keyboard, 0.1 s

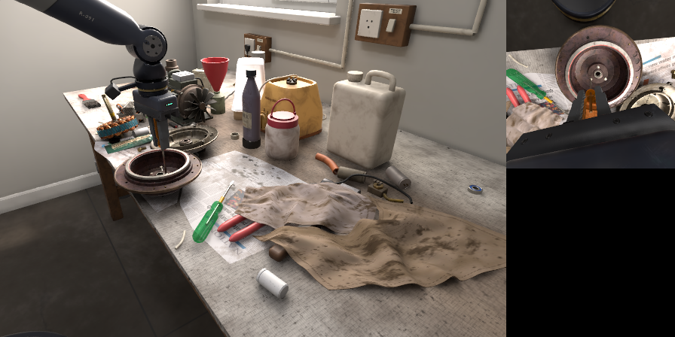R -221 331 713, 0 100 0, -74 0 68, 19. Base. Camera 461, 0 49 87, 100 0 0

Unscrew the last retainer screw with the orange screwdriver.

> e13 x19
